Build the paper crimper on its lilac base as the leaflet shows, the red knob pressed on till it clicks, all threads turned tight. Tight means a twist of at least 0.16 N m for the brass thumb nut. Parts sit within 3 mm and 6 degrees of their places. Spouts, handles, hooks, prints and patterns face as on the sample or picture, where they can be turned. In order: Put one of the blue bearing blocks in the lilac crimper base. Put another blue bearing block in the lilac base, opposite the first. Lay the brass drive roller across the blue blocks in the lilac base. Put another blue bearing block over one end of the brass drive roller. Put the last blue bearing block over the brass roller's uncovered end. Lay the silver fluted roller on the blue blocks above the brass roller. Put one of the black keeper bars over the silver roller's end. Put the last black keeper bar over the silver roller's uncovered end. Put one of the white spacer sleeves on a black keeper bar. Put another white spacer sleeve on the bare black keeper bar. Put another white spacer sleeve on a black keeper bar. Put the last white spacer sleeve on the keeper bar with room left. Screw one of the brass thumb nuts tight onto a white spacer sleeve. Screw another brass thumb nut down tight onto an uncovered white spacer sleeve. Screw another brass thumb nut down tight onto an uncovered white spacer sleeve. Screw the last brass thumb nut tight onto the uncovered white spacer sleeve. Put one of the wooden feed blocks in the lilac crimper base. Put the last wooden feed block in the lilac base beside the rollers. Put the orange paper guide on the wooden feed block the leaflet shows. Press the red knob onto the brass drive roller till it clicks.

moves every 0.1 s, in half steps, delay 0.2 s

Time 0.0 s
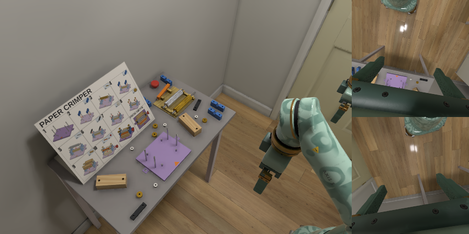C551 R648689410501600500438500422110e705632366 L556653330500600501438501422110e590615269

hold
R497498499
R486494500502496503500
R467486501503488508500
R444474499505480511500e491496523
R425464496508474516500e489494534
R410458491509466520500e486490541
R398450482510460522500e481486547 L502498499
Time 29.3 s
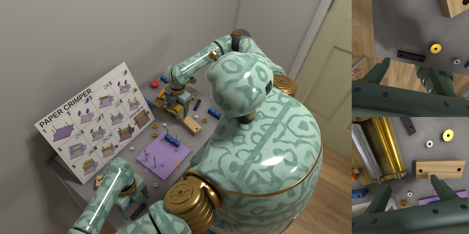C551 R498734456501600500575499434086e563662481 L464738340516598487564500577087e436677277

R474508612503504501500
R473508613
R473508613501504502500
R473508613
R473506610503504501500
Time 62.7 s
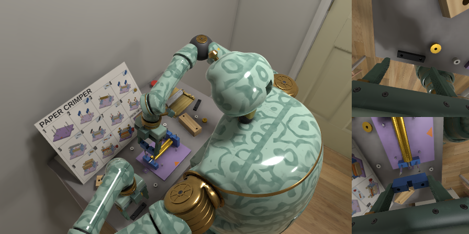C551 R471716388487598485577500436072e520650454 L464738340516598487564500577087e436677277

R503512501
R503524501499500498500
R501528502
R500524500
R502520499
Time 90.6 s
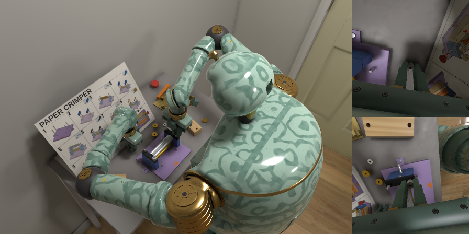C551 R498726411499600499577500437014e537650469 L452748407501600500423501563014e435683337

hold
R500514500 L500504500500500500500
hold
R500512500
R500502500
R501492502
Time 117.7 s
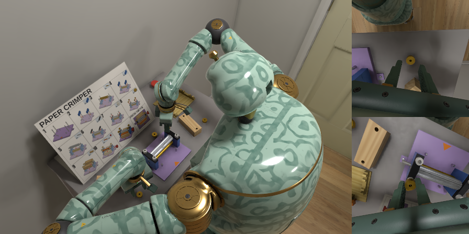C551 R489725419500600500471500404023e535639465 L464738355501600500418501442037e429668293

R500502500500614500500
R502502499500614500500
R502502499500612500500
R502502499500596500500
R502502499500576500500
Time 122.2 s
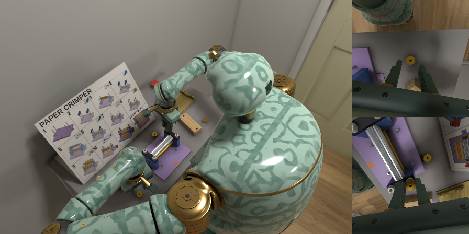C551 R489726419500600500453500588023e539671470 L464738355501600500418501442037e429668293

R502498499500614500500
R502498499500614500500
R501498497500614500500
R501500497500614500500e497476499
R501500497500614500500
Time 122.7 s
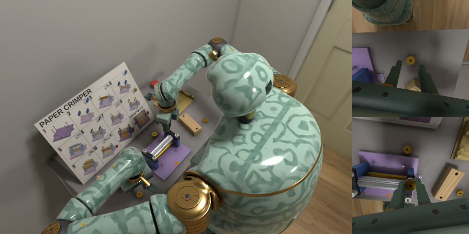C551 R489726419500600500552500585023e538662470 L464738355501600500418501442037e429668293

R501500497500614500500
R501500497500616500500
R501500497500616500500
R499500498500614500500
R499500498500614500500
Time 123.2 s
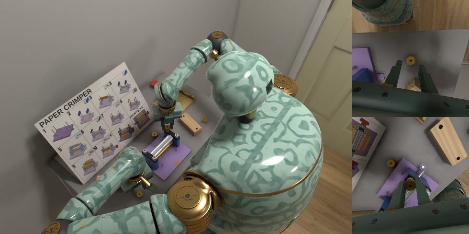C551 R489726419500600500600500499023e537655470 L464738355501600500418501442037e429668293

R499500498500614500500
R499500498500614500500
R499500498500614500500
R499500498498614501500
R499500498498614501500
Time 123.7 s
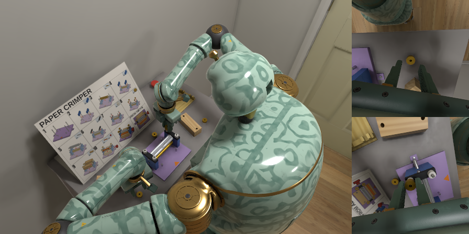C551 R489726419500600500550500414023e536646468 L464738355501600500418501442037e429668293

R499500498500614500500
R499500498500614500500
R499500498500614500500
R500500500500614500500
R500500500500616500500
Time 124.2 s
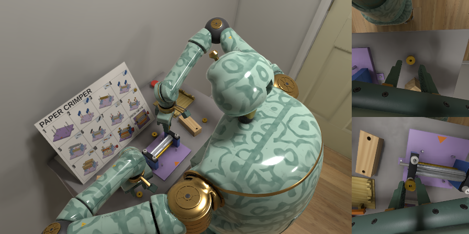C551 R489726419500600500452500412023e534637464 L464738355501600500418501442037e429668293

R500500500500616500500
R502500499500614500500
R502498499500598500500
R502498499500576500500
R502498499500544500500
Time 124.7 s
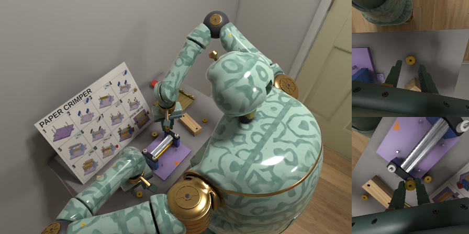C551 R489726419500600500400500492022e532628458 L464738355501600500418501442037e429668293

R502498499500518500500
hold
hold
R500498500500474500510 L502514499
R500498500500444500500 L502528499
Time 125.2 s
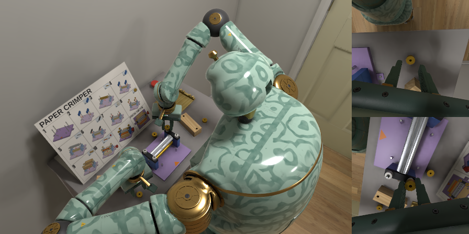C551 R489726419500600500401500511022e531627457 L464738355501600500418501442037e429668293

R500498500500418500500 L500536500
R501500502500400500500 L499534498
R500500500500392500500 L500530500
R500500500500390500500 L502524499501498502474
R500500500501390502500 L502514499
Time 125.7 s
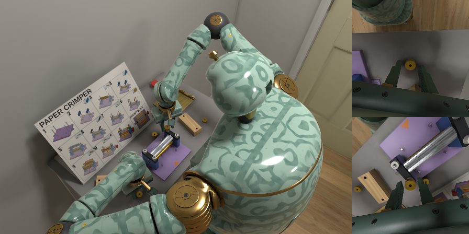C551 R489726419500600500414500449032e533632461 L464746355501600500418501442037e429672294

R500500500501390502500
R500500500500390500500
R500500500500390500500
R502500499500390500500
R502500499500390500500
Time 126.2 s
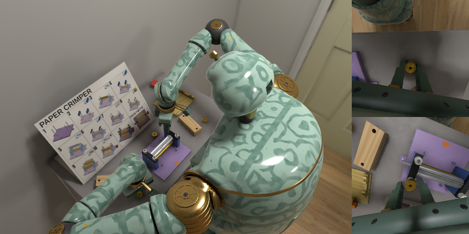C551 R488726419500600500506500400032e535643467 L464748355501600500419501441022e429673294

R500498500500390500500
R500498500500390500500
R499500498501390502500
R500500500501390502500
R500500500500390500500
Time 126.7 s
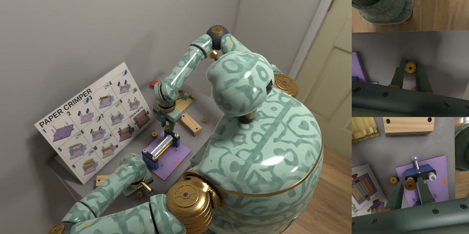C551 R489726419500600500587500450032e537651469 L464748355501600500419501441022e429673294

R500500500502390499500
R500500500501390502500
R500500500501390502500
R500500500500390500500
R500498500500390500500
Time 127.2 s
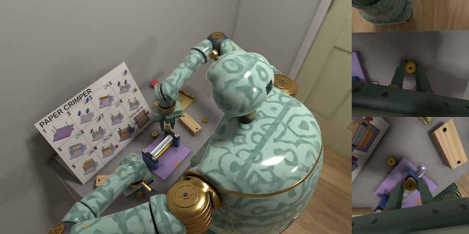C551 R489726419500600500589500546032e538659470 L464748355501600500419501441022e429673294

R502498499500390500500
R502500499500390500500e504536499
R500500500500390500500
R500500500501390502500
R500500500501390502500
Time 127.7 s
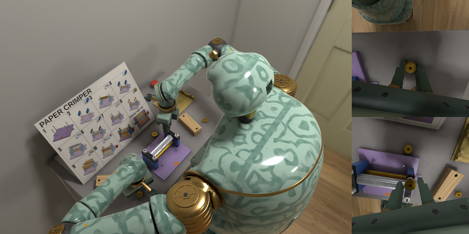C551 R489726419501600500510500599032e539667470 L464748355501600500419501441022e429673294

R499500498500392500500
R500500500500406500500
R500500500500432500478
R500498500500486500500
R499498498500540500500
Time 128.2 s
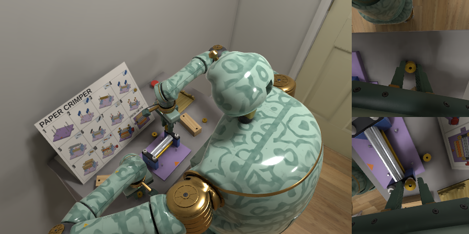C551 R489726419500600500431500573022e540674470 L464748355501600500419501441022e429673294

R499498498500584500500
R499498498500606500500
R502498499500614500500
R502498499500616500500e497474502
R502498499500616500500
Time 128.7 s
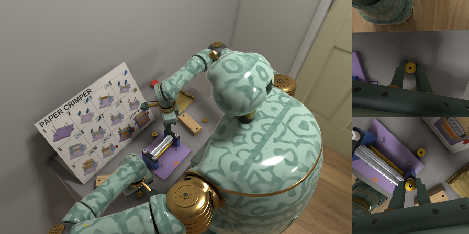C551 R488726419500600500493500600023e539668470 L464748355501600500419501441022e429673294

R499500498500616500500
R499500498500616500500
R501500497500614500500
R501498497500614500500
R500498500500616500500
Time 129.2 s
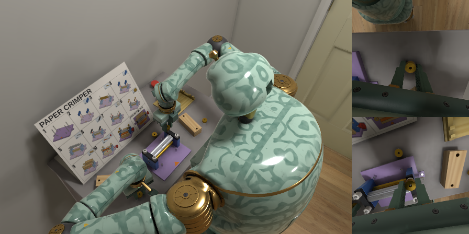C551 R489726419500600500575500566022e538662470 L464748355501600500419501441022e429673294

R498498501500616500500
R500498500498616501500
R500498500498614501500
R500498500499614498500
R500498500499616498500
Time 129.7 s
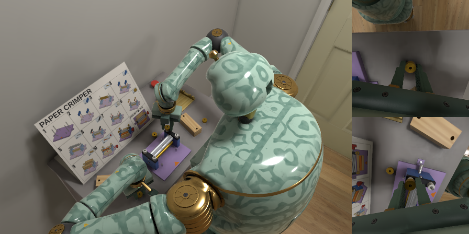C551 R489726419499600500592501460024e537652469 L464748355501600500419501441022e429673294

R500498500500616500500
R500498500500614500500
R500500500500614500500
R500500500500616500500
R502498499500614500500
